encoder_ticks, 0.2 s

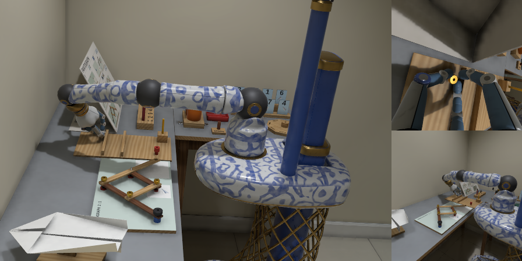R joints -3 86 -58 40 22 83 166, 580 -274 30, -41 -50 -76, -91 26 32, 16, tips 0 -17 146, 11 6 144, -15 10 146. Torso joints 530. Base. Camera 420 1538 862, -11 -91 -40, -99 7 10
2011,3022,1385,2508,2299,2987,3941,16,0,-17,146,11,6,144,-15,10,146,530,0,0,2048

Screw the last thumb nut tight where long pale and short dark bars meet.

2010,3022,1385,2508,2299,2987,3941,0,0,-12,145,9,6,144,-10,5,143,530,0,0,2048
